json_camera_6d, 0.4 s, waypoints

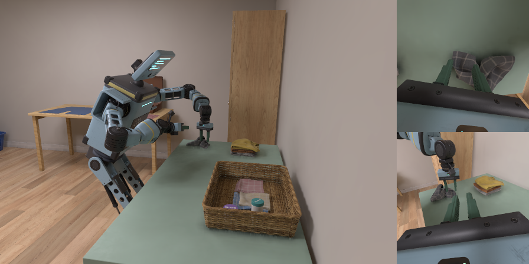R -79 -26 1731, 65 0 76, 76 -3 -65, 18. L 44 53 2018, -2 97 25, -83 -15 53, 42. Base. Camera 622, 1 -97 -25
{"right": {"position": [-0.079, -0.026, 1.731], "rotation": [-0.025, -0.999, 0.020, 0.763, -0.032, -0.645], "gripper": 0.018}, "left": {"position": [0.044, 0.053, 2.018], "rotation": [-0.553, 0.199, -0.809, -0.833, -0.151, 0.533], "gripper": 0.042}, "base": [0.000, 0.000, 0.000]}

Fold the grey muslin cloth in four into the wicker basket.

{"right": {"position": [-0.079, -0.026, 1.731], "rotation": [-0.025, -0.999, 0.020, 0.763, -0.032, -0.645], "gripper": 0.018}, "left": {"position": [0.043, 0.095, 2.029], "rotation": [-0.512, 0.206, -0.834, -0.859, -0.132, 0.495], "gripper": 0.042}, "base": [0.000, 0.000, 0.000]}
